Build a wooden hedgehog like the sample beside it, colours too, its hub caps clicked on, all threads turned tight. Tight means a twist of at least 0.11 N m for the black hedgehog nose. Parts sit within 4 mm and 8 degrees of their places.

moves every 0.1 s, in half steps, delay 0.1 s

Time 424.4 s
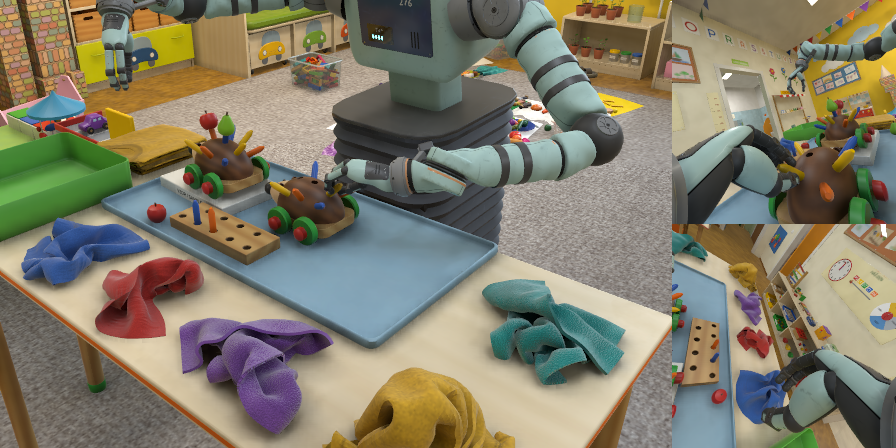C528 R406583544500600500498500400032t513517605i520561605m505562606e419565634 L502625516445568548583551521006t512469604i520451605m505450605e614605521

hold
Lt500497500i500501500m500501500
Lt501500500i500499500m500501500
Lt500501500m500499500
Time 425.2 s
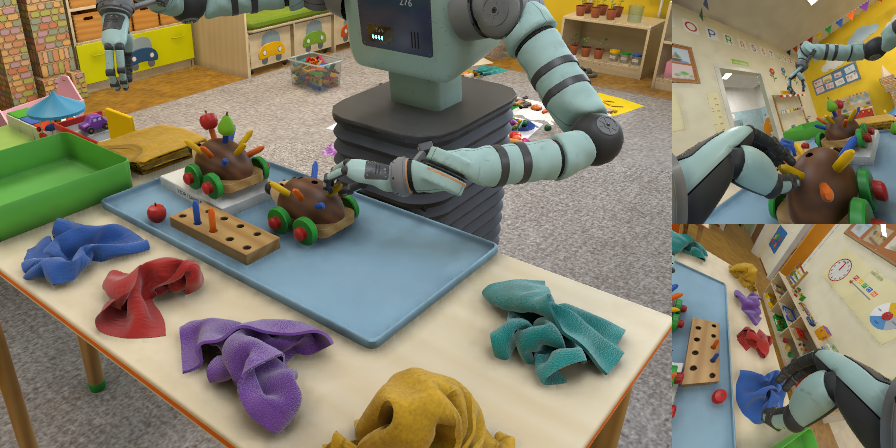C528 R406583544500600500498500400032t513517605i520561605m505562606e419565634 L502624516445568548583551521011t512471605i520448605m505447605e614605521

Lm500495500
hold
Lt501503500
Lm500499500
hold
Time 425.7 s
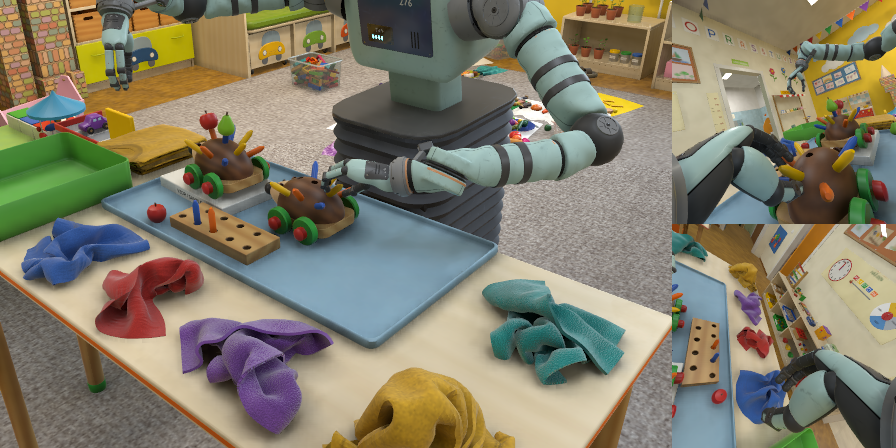C528 R406583544500600500498500400032t513517605i520561605m505562606e419565634 L502624516445568548583551521025t512480605i520442605m505442605e614605521

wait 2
L504498499
L507492496
L505486497498500499500
L500476500495502497500
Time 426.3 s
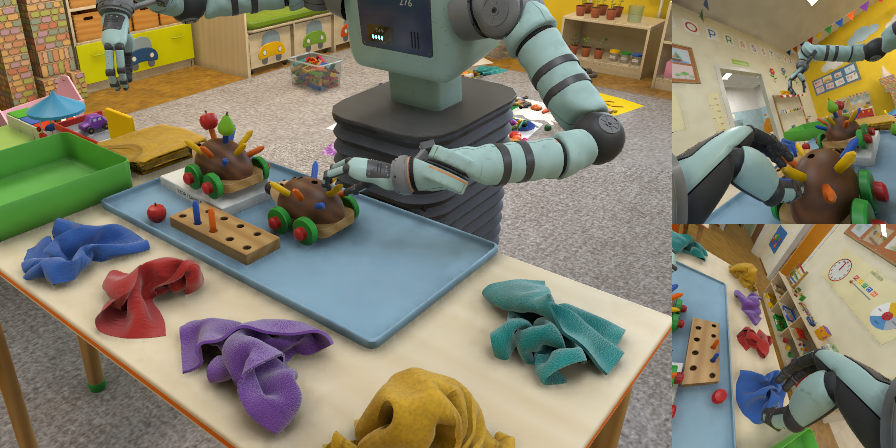C528 R406583544500600500498500400032t513517605i520561605m505562606e419565634 L503623515445569548583551521026t513480605i520442605m505441605e614605521

L484466510490504492500
L460458523484508486500
L432456534478510479500
L407458541473512474500
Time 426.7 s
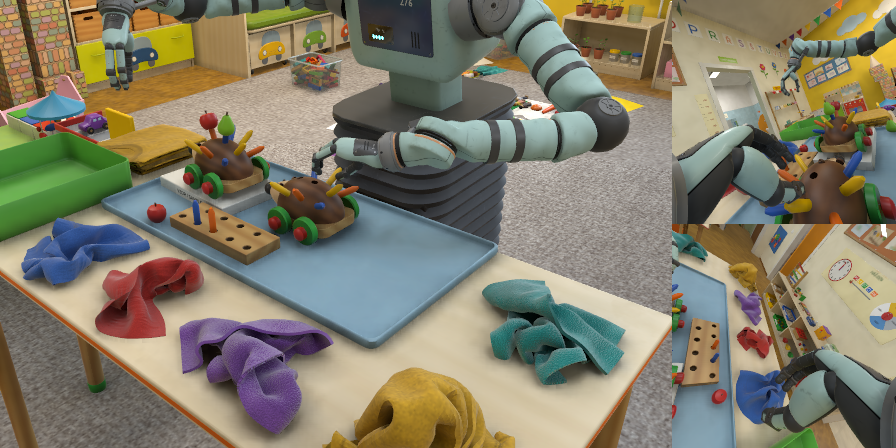C528 R406583544500600500498500400032t513517605i520561605m505562606e419565634 L497616518453577543588546513026t513480605i520442605m505441605e611596513

L391466535468512473500
L379474521466512472500
L377486503465514470500
L380498482465514470500
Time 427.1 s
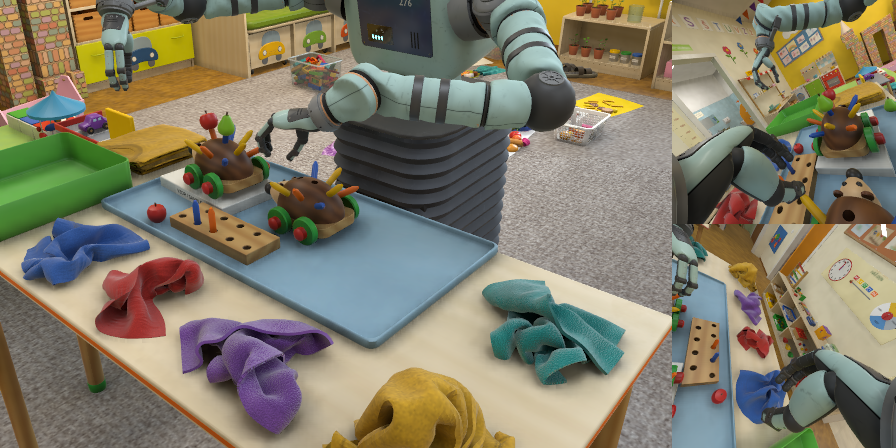C528 R406583544500600500498500400032t513517605i520561605m505562606e419565634 L473610523475593526596528495026t513480605i520442605m505441605e584581501

L391512469466512474500
L409528462469510477500
L430538462477508481500
L453540471484506488500
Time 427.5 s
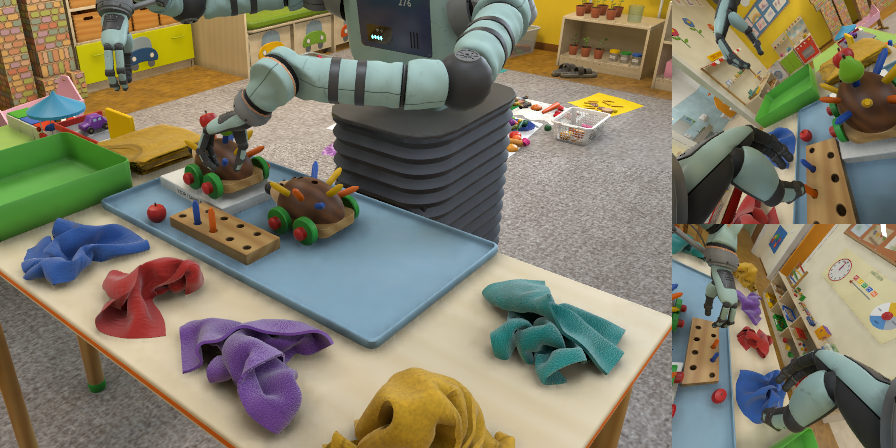C528 R406583544500600500498500400032t513517605i520561605m505562606e419565634 L451614515495600506598506483026t513480605i520442605m505441605e552574506

L475538484490504494500
L493532496495502497500
L502522501
hold
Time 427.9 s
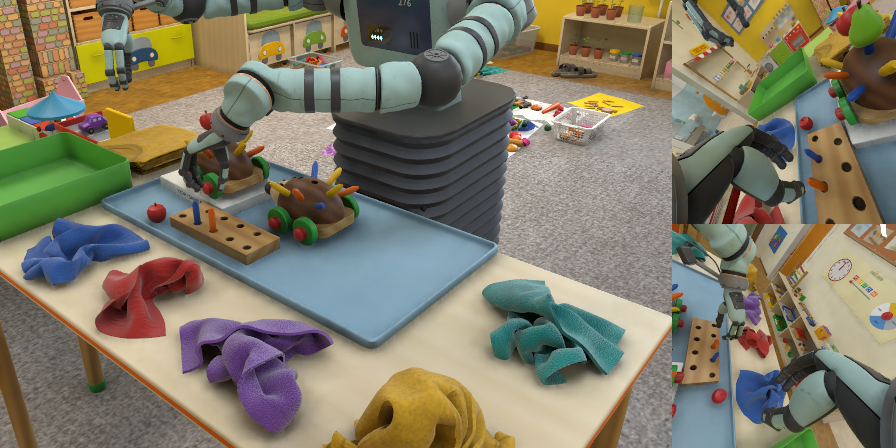C528 R406583544500600500498500400032t513517605i520561605m505562606e419565634 L446620511500600500598500480026t513480605i520442605m505441605e541575512

hold
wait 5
L504500501
hold
L504500501
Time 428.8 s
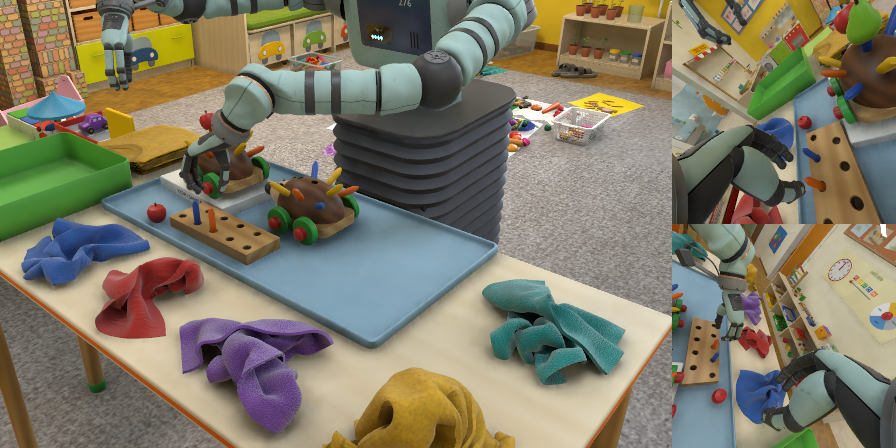C528 R406583544500600500498500400032t513517605i520561605m505562606e419565634 L446621512500600500598500480026t513480605i520442605m505441605e541576512

hold
hold
L502510501
L502522501
L504536499
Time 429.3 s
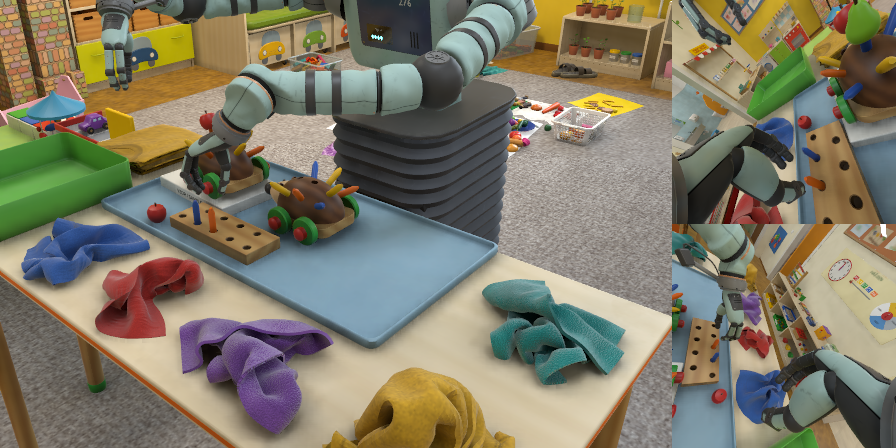C528 R406583544500600500498500400032t513517605i520561605m505562606e419565634 L446622511500600500598500480026t513480605i520442605m505441605e542576512

L504544499
L504546499
L502542501
L502532501
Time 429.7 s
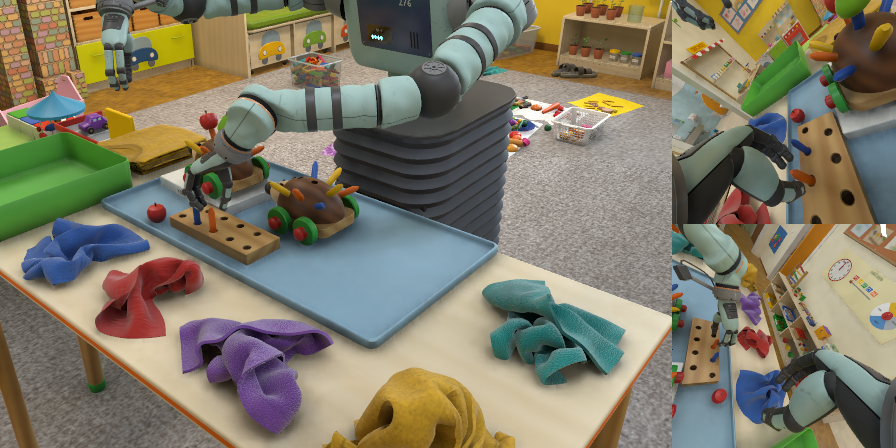C528 R406583544500600500498500400032t513517605i520561605m505562606e419565634 L446630511500600500598500480026t513480605i520442605m505441605e541581513

L502518501
L502508501
hold
hold
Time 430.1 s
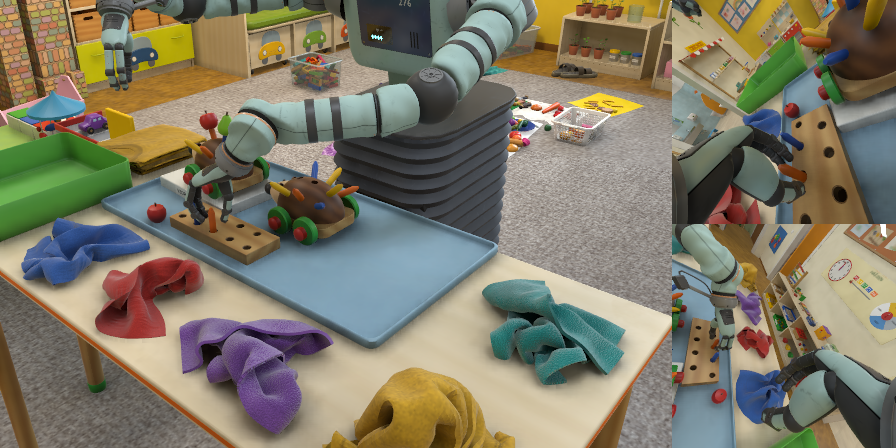C528 R406583544500600500498500400032t513517605i520561605m505562606e419565634 L446635511500600500598500480026t513480605i520442605m505441605e541583515

Lt500496500i500502500m500503500
Lt500494500i500504500m500505500
Li500504500
Lt500495500i500504500m500505500
Lt500495500i500505500m500505500
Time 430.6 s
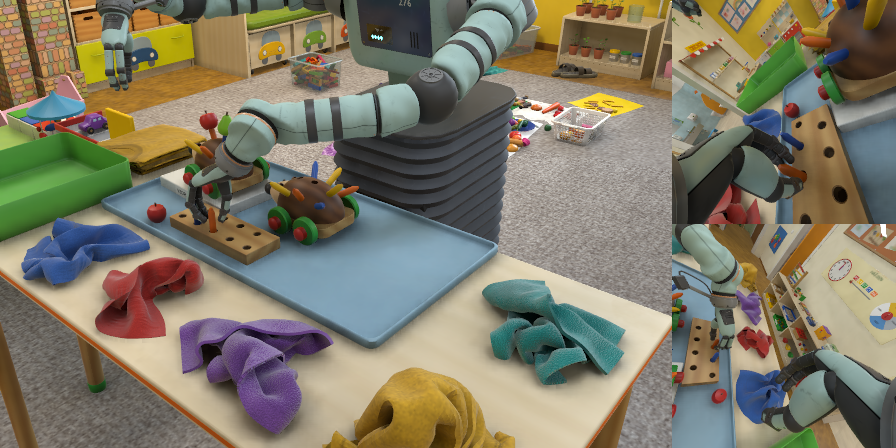C528 R406583544500600500498500400032t513517605i520561605m505562606e419565634 L446635511500600500598500480017t513475605i520445605m505446605e541583515

Lt500495500m500505500
Lt500496500i500505500m500505500
Lt500498499i500501500m500501500
Lt500494498i500502499m500502499
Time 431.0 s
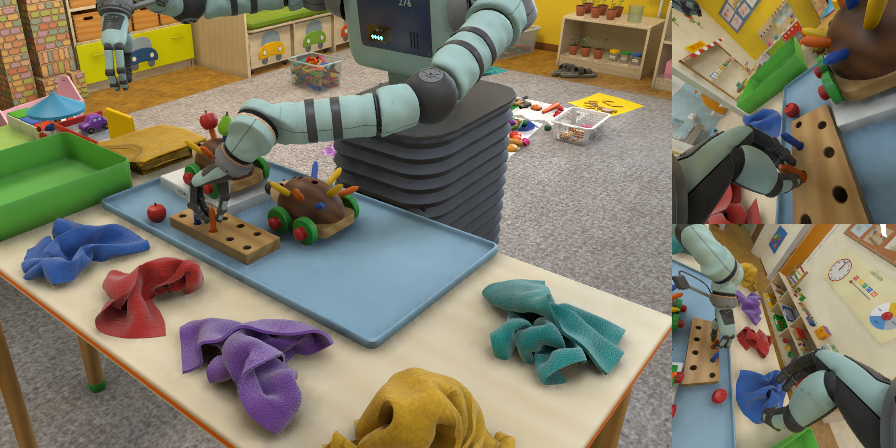C528 R406583544500600500498500400032t513517605i520561605m505562606e419565634 L446635511500600500598500480007t513470605i520450605m505451606e541583515

hold
Li500503499m500503498
L504494501m500503499
L504484501
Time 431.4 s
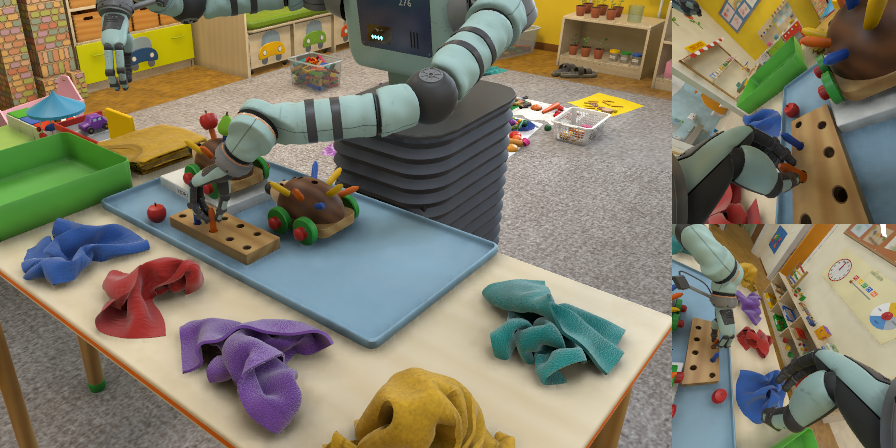C528 R406583544500600500498500400032t513517605i520561605m505562606e419565634 L446635511500600500598500480005t513469604i520450605m505451605e541583515

L502470501
L505456503498498501500
L515442511497496497500
L528434522494494493500
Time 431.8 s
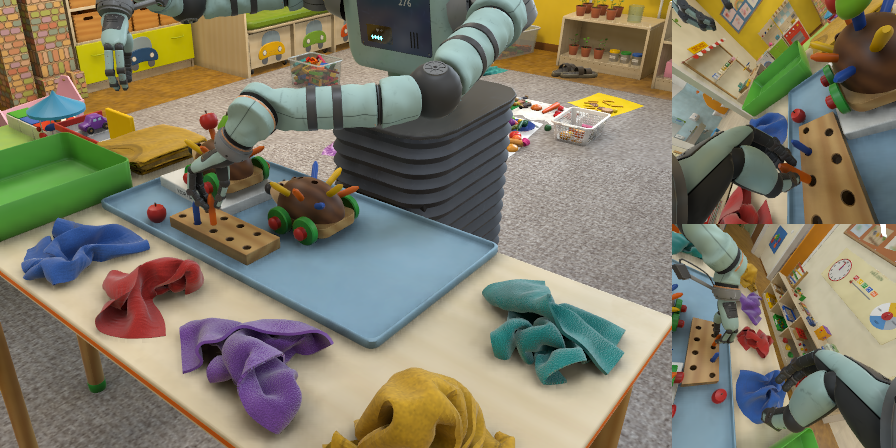C528 R406583544500600500498500400032t513517605i520561605m505562606e419565634 L447627512500600499598500481005t513469604i520451605m505452605e542580513

L545426536489488488500
L561428550484484486500e525422471
L576438561480482480500e523416477
L588452568480480478500
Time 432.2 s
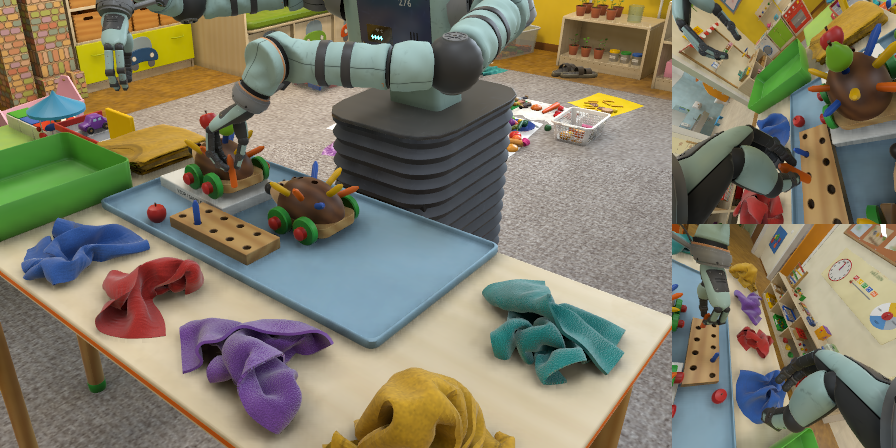C528 R406583544500600500498500400032t513517605i520561605m505562606e419565634 L458612520509599489599490491005t513469604i520451605m505452605e548567506

L588476566480480478500
L581500557482482480500
L564520541488486485500
L548532525491492490500
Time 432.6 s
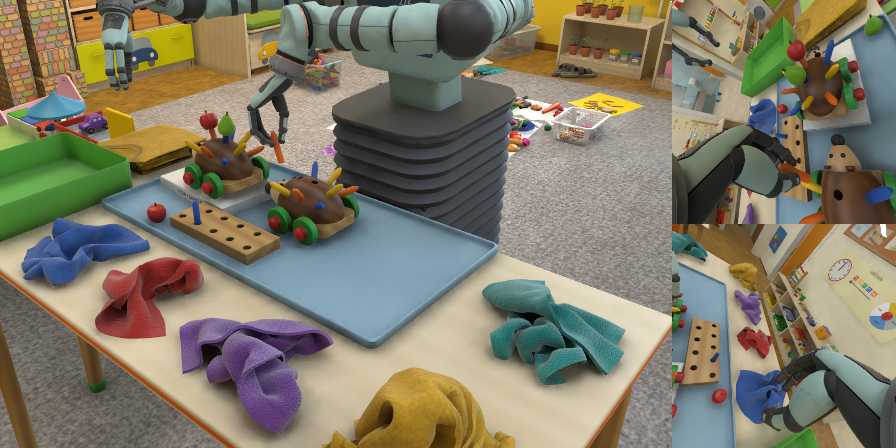C528 R406583544500600500498500400032t513517605i520561605m505562606e419565634 L476607532524594477597477507005t513469604i520451605m505452605e550553504

L529530509497496495500
L515522500499498498500
L508514498
hold
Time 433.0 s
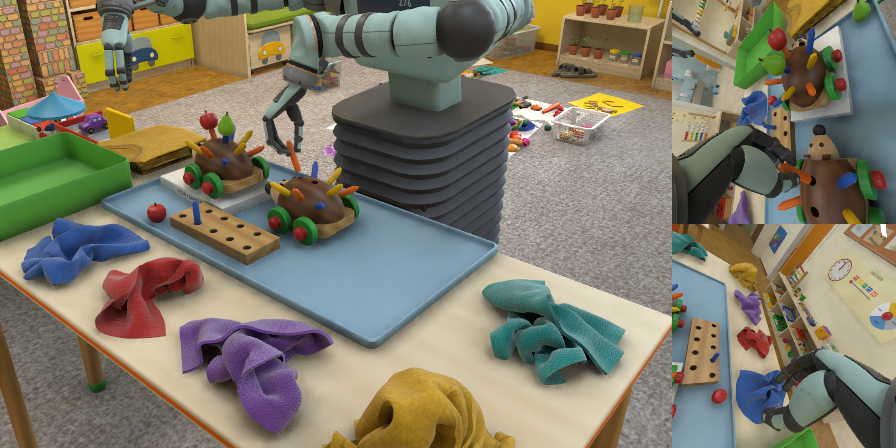C528 R406583544500600500498500400032t513517605i520561605m505562606e419565634 L481613534528593476596474511005t513469604i520451605m505452605e551554504

hold
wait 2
L502504499
L504508499501502502500
L506510498
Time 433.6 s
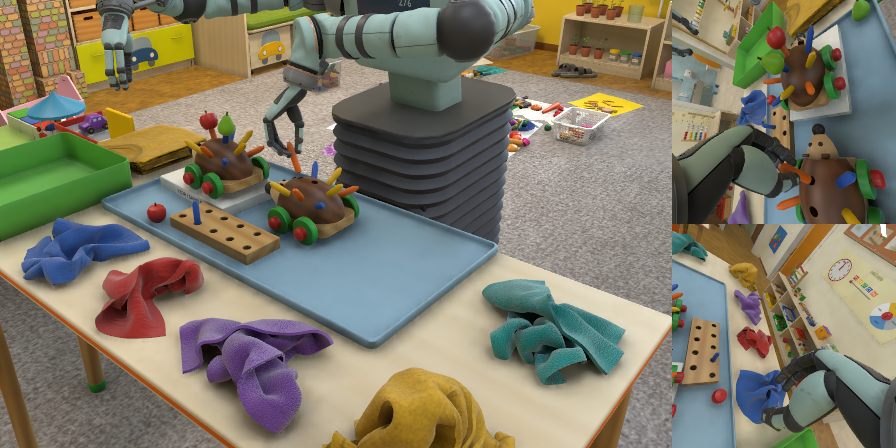C528 R406583544500600500498500400032t513517605i520561605m505562606e419565634 L481613534528593476596474511005t513469604i520451605m505452605e551554504

L506512498501500502500
L506512498
L505514497
L507518496
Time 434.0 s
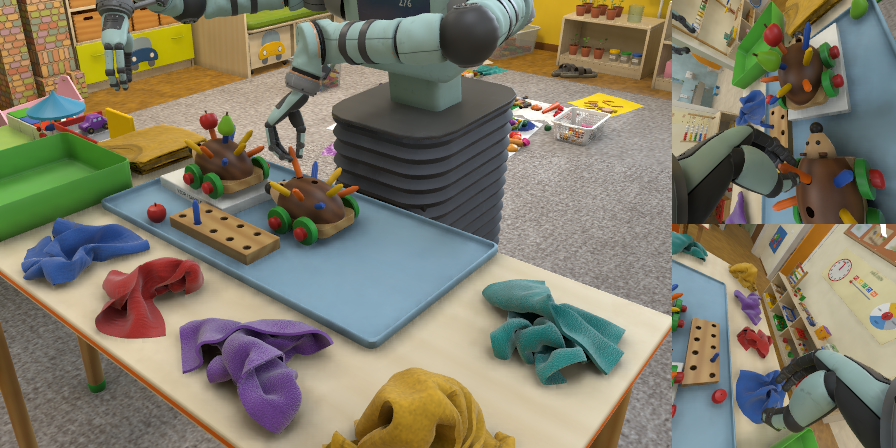C528 R406583544500600500498500400032t513517605i520561605m505562606e419565634 L482615533527593476596475510005t513469604i520451605m505452605e552556504

L509522496
L509518496
L506510498
hold
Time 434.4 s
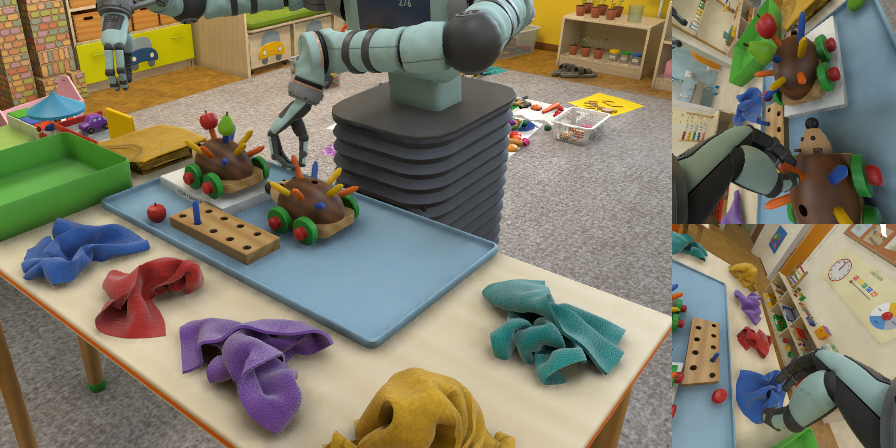C528 R406583544500600500498500400032t513517605i520561605m505562606e419565634 L483619532527593476596475510005t513469604i520451605m505452605e554559503

Lt501495499
hold
hold
hold
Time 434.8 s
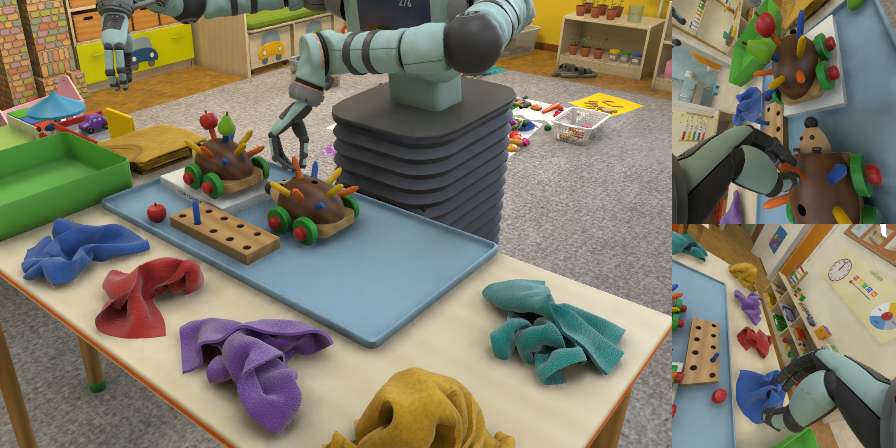C528 R406583544500600500498500400032t513517605i520561605m505562606e419565634 L483620532527593476596475510005t513469604i520451605m505452605e554559503

hold
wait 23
Lt501497499m500502499
Lt500499500i500501500m500501500
Lt500501500i500499500m500499500
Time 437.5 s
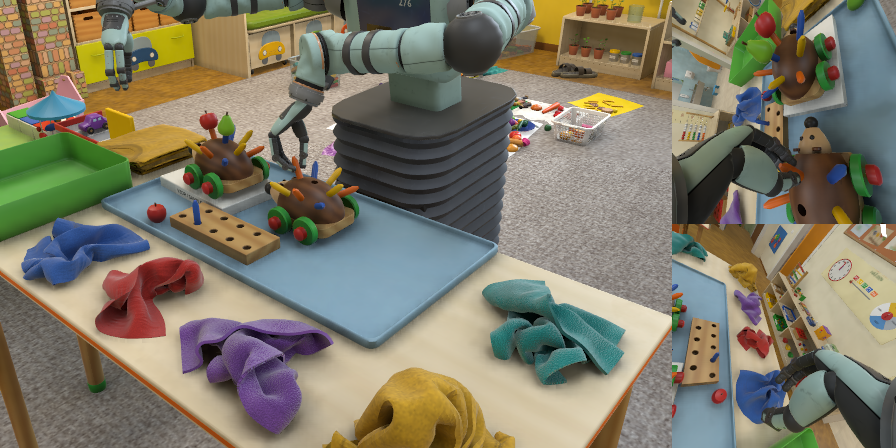C528 R406583544500600500498500400032t513517605i520561605m505562606e419565634 L483620532527593476596475510005t514469605i520451605m505452605e554559503

Lt500501500i500498500m500498500
Lt500502500i500498500m500497500
Lt500503500i500497500m500497500
Lt500507500i500494500m500494500
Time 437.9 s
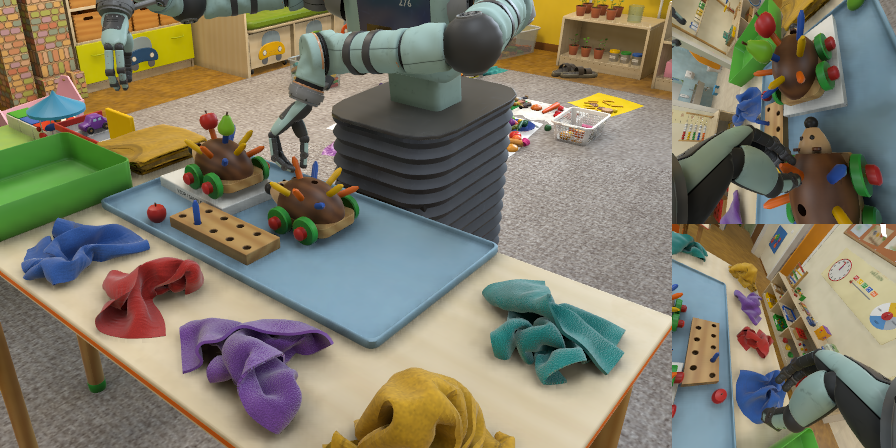C528 R406583544500600500498500400032t513517605i520561605m505562606e419565634 L483620532527593476596475510010t514471605i521449605m505449605e554559503

Lt500508500i500493500m500493500
Lt499507500
hold
hold
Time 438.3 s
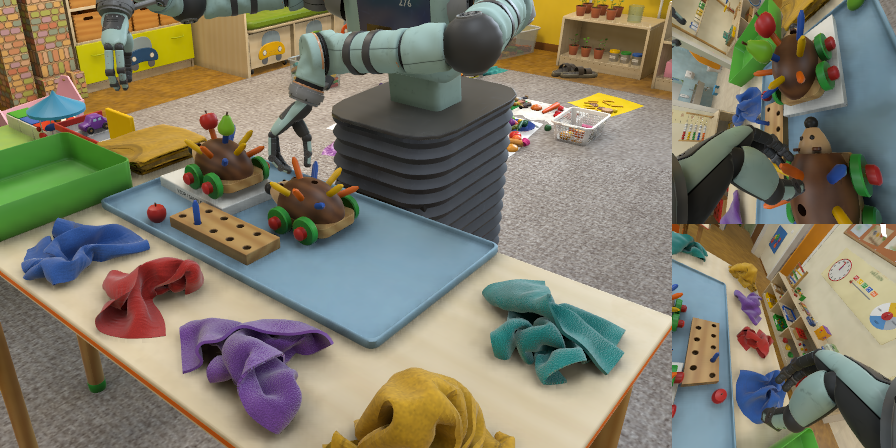C528 R406583544500600500498500400032t513517605i520561605m505562606e419565634 L483620532527593476596475510024t513479605i521442605m505442605e554559503

hold
Li499500500
hold
L500500500
L499492502
L495484505
L482478503501502504500
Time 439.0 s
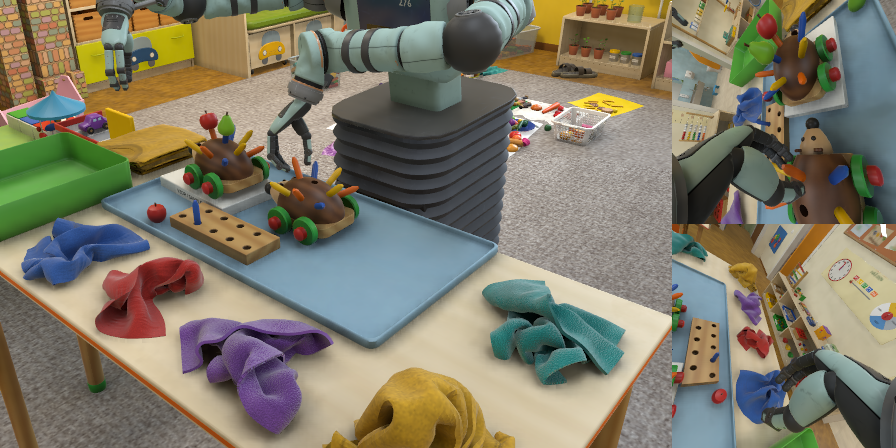C528 R406583544500600500498500400032t513517605i520561605m505562606e419565634 L482618532527593476596475510026t513480605i520441605m505442605e553558503

L464476497505506505500
L438480485511510510500
L415486475516514514500
L397494463521520517500
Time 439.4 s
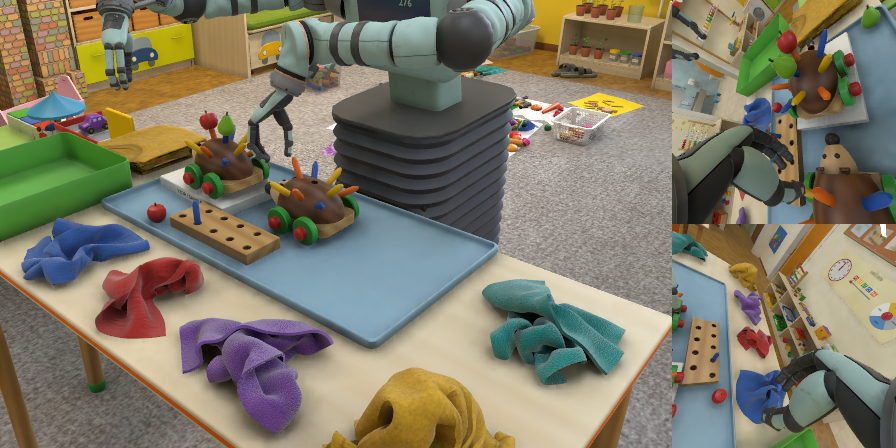C528 R406583544500600500498500400032t513517605i520561605m505562606e419565634 L471613531521596480598479503026t513480605i520441605m505442605e550558504

L385502456522522521500
L389512455520520522500
L405520461518518520500
L431528473514514515500
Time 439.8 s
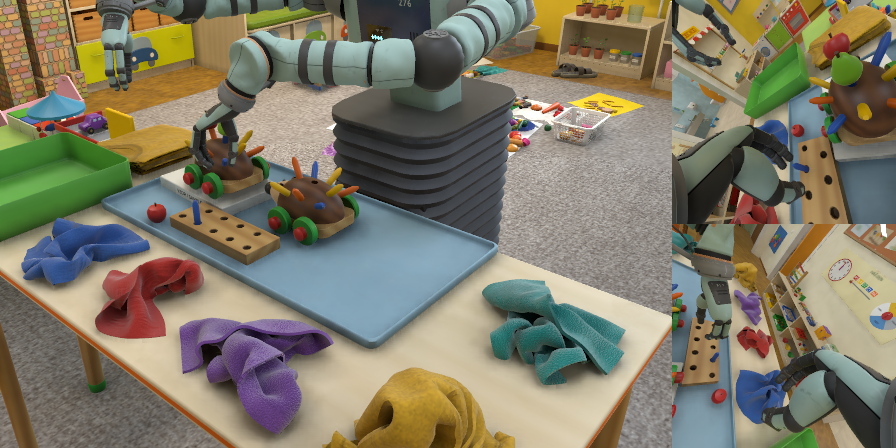C528 R406583544500600500498500400032t513517605i520561605m505562606e419565634 L447614522507600494599492486026t513480605i520441605m505442605e541567510

L456534483509508510500
L481530491502504508500
L497524497
hold
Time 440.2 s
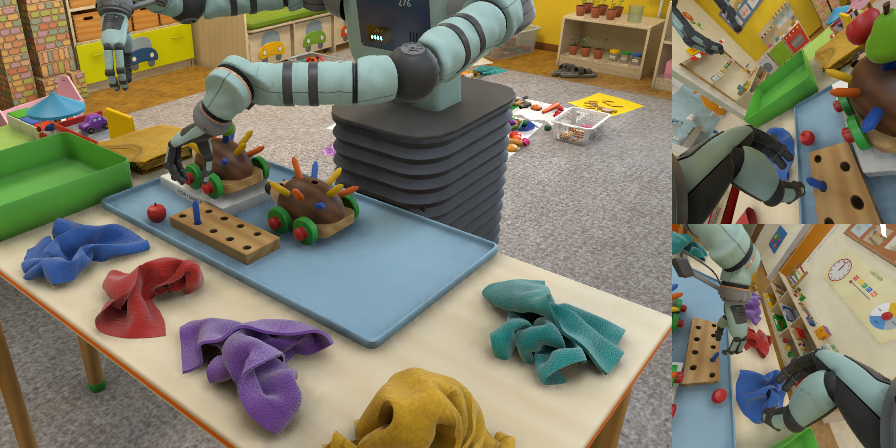C528 R406583544500600500498500400032t513517605i520561605m505562606e419565634 L438621519501600500598499480026t513480605i520441605m505442605e533574517

hold
hold
hold
hold
L502510501
